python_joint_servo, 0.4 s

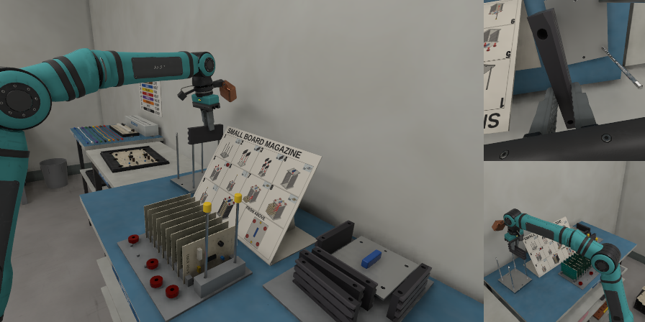R joints -4 13 73 -2 84 11, 817 48 251, 17 -2 -99, 12 99 0, 20. Base. Camera 120 -718 463, 72 61 -32, 66 -75 4
arm.servo_j([-0.073, 0.218, 1.280, -0.032, 1.470, 0.189])
arm.gripper.move(0.020)
base.move(0.000, 0.000, 0.000)

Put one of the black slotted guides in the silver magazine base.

arm.servo_j([-0.072, 0.208, 1.419, -0.035, 1.343, 0.193])
arm.gripper.move(0.010)
